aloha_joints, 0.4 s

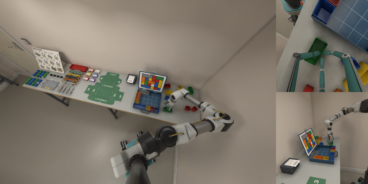R joints 99 107 -124 108 -102 67 -137, 260 -527 893, 0 0 -100, 78 -62 0, 18, tips 0 -15 200, 13 8 200, -13 8 199. Torso joints 476. Base. Head -25 60. Camera 34 -41 1984, 45 -21 -87, -43 -90 -1
[1.725, 1.860, -2.164, 1.882, -1.773, 1.161, -2.391, 0.10, 0.000, -0.015, 0.200, 0.013, 0.008, 0.200, -0.013, 0.008, 0.199, 0.476, 0.000, 0.000, 0.000, -0.441, 1.053]

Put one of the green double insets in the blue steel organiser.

[1.719, 1.851, -2.177, 1.875, -1.772, 1.141, -2.390, 0.09, 0.000, -0.012, 0.200, 0.011, 0.006, 0.200, -0.012, 0.007, 0.200, 0.476, 0.000, 0.000, 0.000, -0.441, 1.053]
